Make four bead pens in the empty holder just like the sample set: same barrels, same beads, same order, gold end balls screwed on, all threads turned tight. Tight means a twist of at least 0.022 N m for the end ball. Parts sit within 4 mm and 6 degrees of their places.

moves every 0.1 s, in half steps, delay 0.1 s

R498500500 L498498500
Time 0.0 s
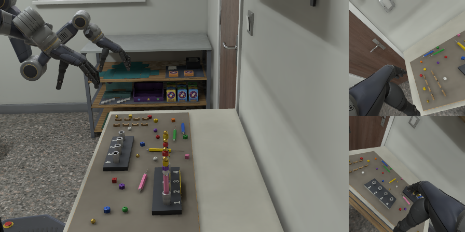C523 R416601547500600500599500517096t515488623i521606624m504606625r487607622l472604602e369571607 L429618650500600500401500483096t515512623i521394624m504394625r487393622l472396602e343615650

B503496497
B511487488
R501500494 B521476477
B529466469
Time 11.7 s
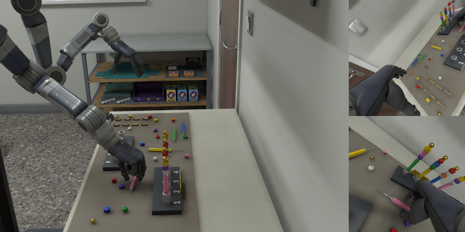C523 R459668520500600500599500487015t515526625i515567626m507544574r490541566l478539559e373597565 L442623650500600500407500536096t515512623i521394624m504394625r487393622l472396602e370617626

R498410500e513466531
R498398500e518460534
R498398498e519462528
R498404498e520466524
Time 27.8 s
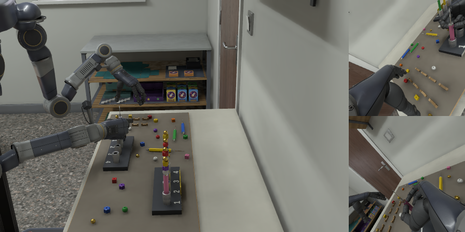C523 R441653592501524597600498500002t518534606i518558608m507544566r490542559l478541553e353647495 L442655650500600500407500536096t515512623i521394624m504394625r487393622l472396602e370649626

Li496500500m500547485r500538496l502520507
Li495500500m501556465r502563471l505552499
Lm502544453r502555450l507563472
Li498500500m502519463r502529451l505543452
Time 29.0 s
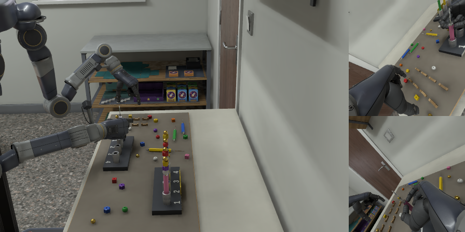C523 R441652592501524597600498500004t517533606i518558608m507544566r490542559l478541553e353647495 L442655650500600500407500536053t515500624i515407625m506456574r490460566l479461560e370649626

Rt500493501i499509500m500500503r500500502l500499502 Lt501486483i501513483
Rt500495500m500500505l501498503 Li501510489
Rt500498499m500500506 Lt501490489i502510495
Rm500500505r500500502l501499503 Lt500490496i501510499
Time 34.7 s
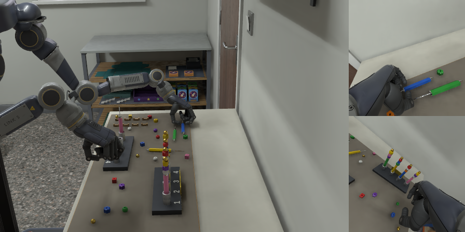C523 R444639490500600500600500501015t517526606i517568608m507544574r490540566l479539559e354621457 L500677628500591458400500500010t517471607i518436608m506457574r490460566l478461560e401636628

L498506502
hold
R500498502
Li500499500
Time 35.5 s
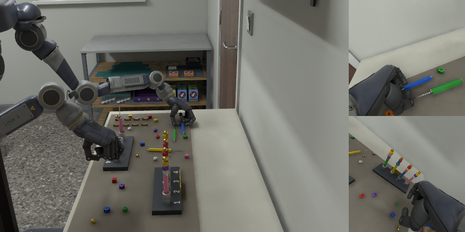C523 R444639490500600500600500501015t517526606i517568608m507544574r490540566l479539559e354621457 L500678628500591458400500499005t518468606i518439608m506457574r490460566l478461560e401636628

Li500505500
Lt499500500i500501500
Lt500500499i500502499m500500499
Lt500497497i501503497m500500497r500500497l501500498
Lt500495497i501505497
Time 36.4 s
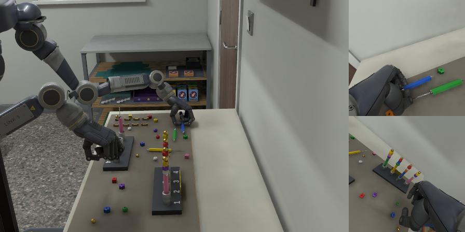C523 R444639490500600500600500501015t517526606i517568608m507544574r490540566l479539559e354621457 L500677628500591458400500499001t518466606i518443607m506457569r490460562l479460556e401636628

L489464492505504497500m500500497r500499498l500500498
L485460485511506494500m500499498l500499499
L474462477516510491500t500497499i501504498r500498499
L465464471521514488500
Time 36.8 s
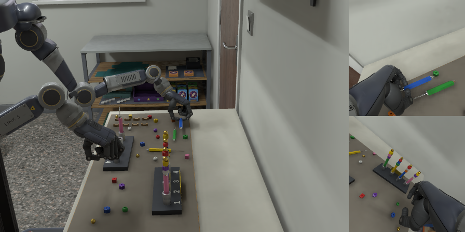C523 R444639490500600500600500501015t517526606i517568608m507544574r490540566l479539559e354621457 L497669625503594465400504504002t518466606i518443608m506456567r490459560l479459554e397639626

L462464464525516484500l500500499
L460466462527516485500t500496498i501505498m500500499r499499499
L456468461527516485500t501495497m500500498r499499498l500500498
L456470461527516485500t501494497i501506497m500500497l500499498
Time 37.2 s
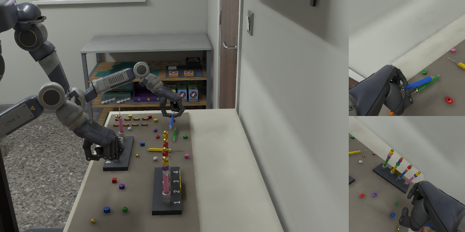C523 R444639490500600500600500501015t517526606i517568608m507544574r490540566l479539559e354621457 L489662617512598484403514518002t518466606i519443608m506456566r490458558l478459553e387644623

L456470461527516485500i501507496r500499498
L458470464527516485500m500499498
L458470464529518485500
L456470461529518485500r500500499
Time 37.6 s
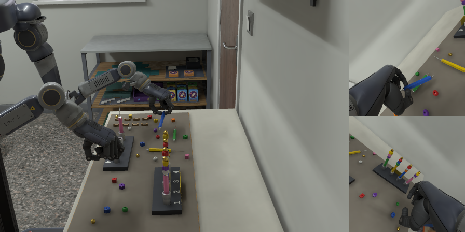C523 R444639490500600500600500501015t517526606i517568608m507544574r490540566l479539559e354621457 L480655610523597504408520534002t518466606i519443608m506455563r490457557l478458551e377647621

L456470461527516485500
L458470464527516485500
L458472464527516485500
L456472463527516485500i501506497
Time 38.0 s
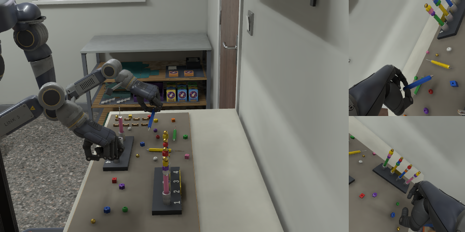C523 R444639490500600500600500501015t517526606i517568608m507544574r490540566l479539559e354621457 L471648602536591521416522550002t518466606i519444608m506455563r490457556l478458551e369649621

L456472463527516485500t500496499i501504498
L456472463527516485500t500497499i501503498m500501502r500500501
L456472463527516485500r500501502l501501501
L456472465529516485500m500501503l501501502
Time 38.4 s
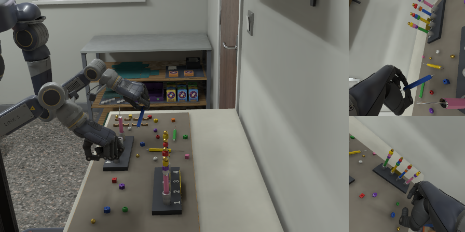C523 R444639490500600500600500501015t517526606i517568608m507544574r490540566l479539559e354621457 L462642594550580534426520564002t518466607i519444608m506456564r490457557l478458551e362650622

L458474466529516485500r500501502
L458476466528516483500
L456482465528516483500
L456490465527516485500
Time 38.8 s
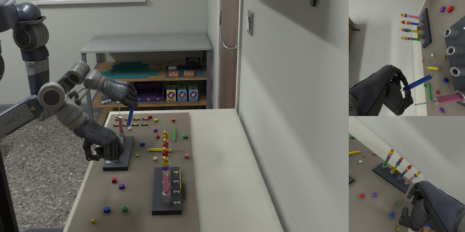C523 R444639490500600500600500501015t517526606i517568608m507544574r490540566l479539559e354621457 L453636586564564543437513576001t518466607i519444608m506456566r490458559l479459553e356650623

L459504468527516485500
L461514470527516485500
L464520473523514488500
L472522478516510491500
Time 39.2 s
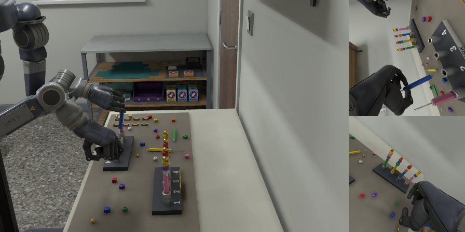C523 R444639490500600500600500501015t517526606i517568608m507544574r490540566l479539559e354621457 L445637579576547545447503585001t518466607i519444608m506456566r490458559l479459553e348649628

L482518488511506494500
L491512496
L496508499502502498500
hold
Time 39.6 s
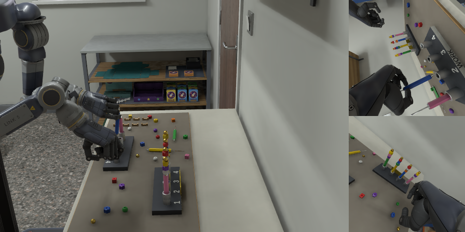C523 R444639490500600500600500501015t517526606i517568608m507544574r490540566l479539559e354621457 L443640577578542545450500587001t518466607i519444608m506456566r490458559l479459553e344648630

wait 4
L499498504
hold
hold
hold
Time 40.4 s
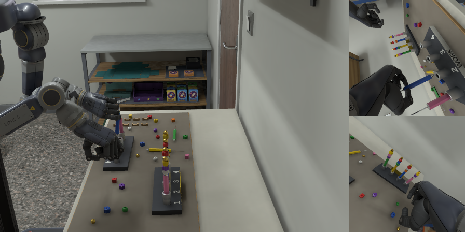C523 R444639490500600500600500501015t517526606i517568608m507544574r490540566l479539559e354621457 L443640577579542545450500587001t518466607i519444608m506456566r490458559l479459553e344648630

L496502501503500496500
L496504501503502493500
L496506501506506489500
L498508502509506485500
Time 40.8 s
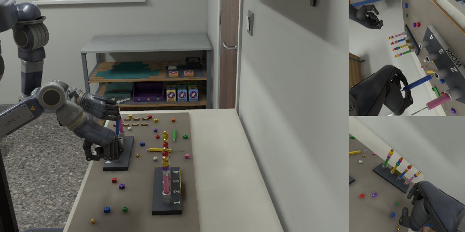C523 R444639489500600500600500501015t517526606i517568608m507544574r490540566l479539559e354621457 L443641577581537545452500587001t518466607i519444608m506456566r490458559l479459553e341648631

L498512502508504487500
L496518499505504493500
L496522499
L498524502
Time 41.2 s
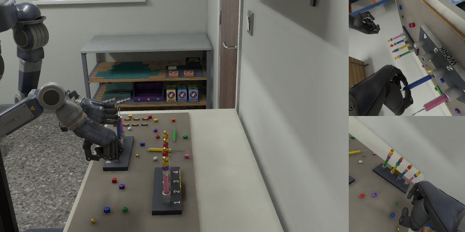C523 R444639490500600500600500501015t517526606i517568608m507544574r490540566l479539559e354621457 L443645577585530544454499589001t518466607i519444608m506456566r490458559l479459553e338646633

L497524504
L497526504
L498520502
L500512502
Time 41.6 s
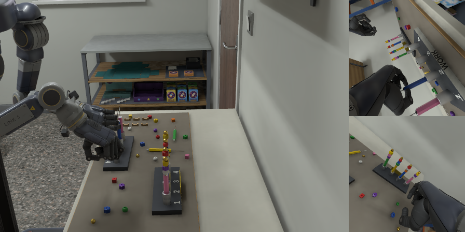C523 R444639490500600500600500501015t517526606i517568608m507544574r490540566l479539559e354621457 L443650577585530544454499589002t518466607i519443608m506456566r490458559l479459553e336646633

L500506502
hold
hold
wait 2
Lt500498499i500502499m500500501
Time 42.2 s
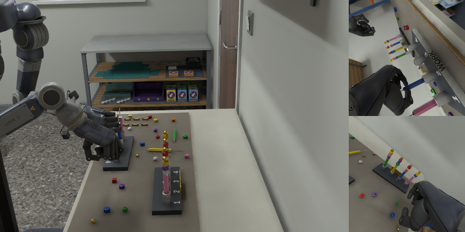C523 R444639490500600500600500501015t517526606i517568608m507544574r490540566l479539559e354621457 L443651577585530544454499589002t518466607i519443608m506456566r490458559l479459553e336646633

Lt500499500i500501500m500500501
Lt500501500i500499500m500500499
Lt500503500i500498500m500500499
Lt500504501i500496499
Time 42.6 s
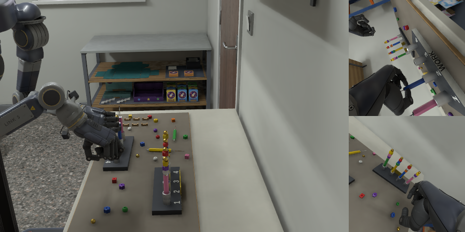C523 R444639490500600500600500501015t517526606i517568608m507544574r490540566l479539559e354621457 L443651577585530544454499589003t518467607i519443608m506456566r490458559l479459553e336646633

Lt500506501i499493500m500500502r500500501l500500501
Lt500502500m500501505r500502503l500500502
Lm500500506r500501505l500500503
Lt499499499m500500506r500501505l500500503
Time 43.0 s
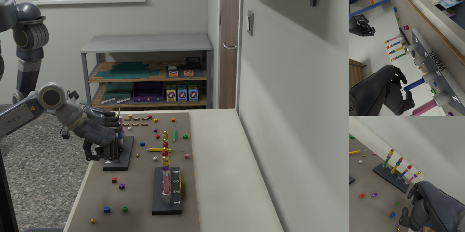C523 R444639490500600500600500501015t517526606i517568608m507544574r490540566l479539559e354621457 L443651577585530544454499589010t518471607i518436608m506457570r490460562l478459555e336646633

Lr500499503
Lr500500502l500500502
L492498499m500500501
L487498495
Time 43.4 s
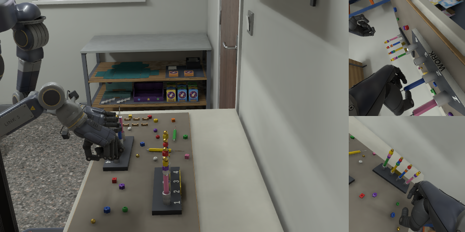C523 R444639490500600500600500501015t517526606i517568608m507544574r490540566l479539559e354621457 L442651577585530544454499589010t517471606i518436608m506456574r490460565l478459558e336646633

L483492493r500500501l500501501
L481480490502500502500
L485462491503498507500
L495446493502496511500l501501501
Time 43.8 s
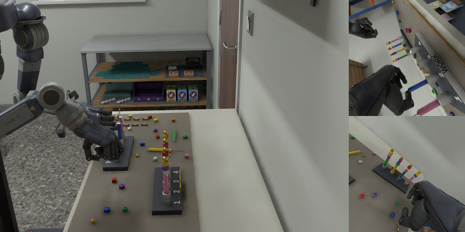C523 R444639490500600500600500501015t517526606i517568608m507544574r490540566l479539559e354621457 L439647575584531545453497588010t517471606i518436608m506456574r490460566l478460559e338646633

L509438496503496517500
L521442498506496523500
L531460500509498528500
L533480498508498532500
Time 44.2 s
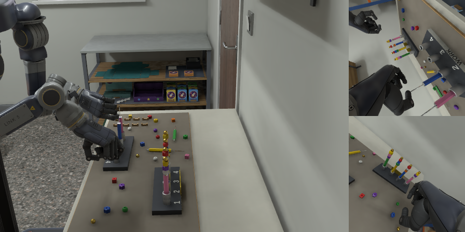C523 R444639489500600500600500501015t517526606i517568608m507544574r490540566l479539559e354621457 L443636574577542549453485587010t517471606i518436608m506456574r490460566l479461560e357650624

L535496498507498536500
L535508500506498536500
L535518500504500535500
L535524500503502537500
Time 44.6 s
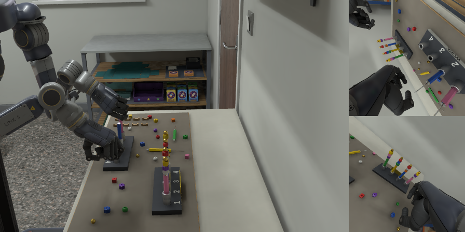C523 R444639489500600500600500501015t517526606i517568608m507544574r490540566l479539559e354621457 L451638573562558552459468585010t517471606i518436608m506456574r490460566l479461560e377647616

L536528501501502537500
L536532501500504535500
L536532503498506534500
L536530503493506535500
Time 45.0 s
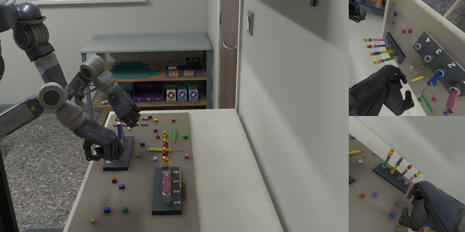C523 R444639489500600500600500501015t517526606i517568608m507544574r490540566l479539559e354621457 L458645573546573551472457586010t517471606i518436608m506456574r490460566l479461560e389642611

L536532501491506535500
L536532503490508533500
L538532503486510532500
L538532503482510529500
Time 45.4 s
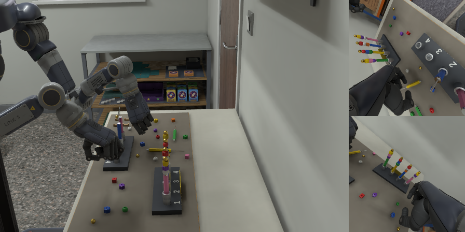C523 R444639489500600500600500501015t517526606i517568608m507544574r490540566l479539559e354621457 L466653572527586543489459590010t517471606i518436608m506456574r490460566l479461560e399637609

L536532503479510527500
L534532504477510524500
L534532504474510521500
L533532506472510521500
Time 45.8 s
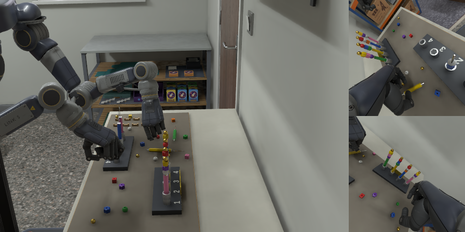C523 R444639490500600500600500501015t517526606i517568608m507544574r490540566l479539559e354621457 L474661572512596526503474596010t517471606i518436608m506456574r490460566l479461560e406631610

L533532506472510517500
L529532506471508513500
L522530504476506508500
L516528503483504505500
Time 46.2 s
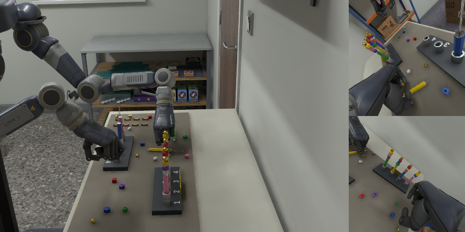C523 R444639490500600500600500501015t517526606i517568608m507544574r490540566l479539559e354621457 L480669572501600505511495599010t517471606i518436608m506456574r490460566l479461560e413625611

L507522503489502502500
L502514502494502501500
L500508502
hold
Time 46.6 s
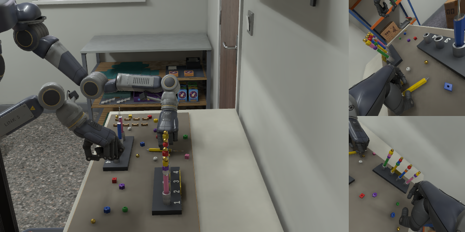C523 R444639490500600500600500501015t517526606i517568608m507544574r490540566l479539559e354621457 L482672572500600500513500599010t517471606i518436608m506456574r490460566l479461560e415623611

hold
hold
L498504502
L498512502
L498518502
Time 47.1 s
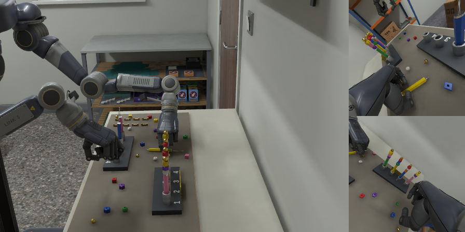C523 R444639490500600500600500501015t517526606i517568608m507544574r490540566l479539559e354621457 L482674572500600500513500599010t517471606i518436608m506456574r490460566l479461560e415623611

L498522502
L498518502
L498512502
hold
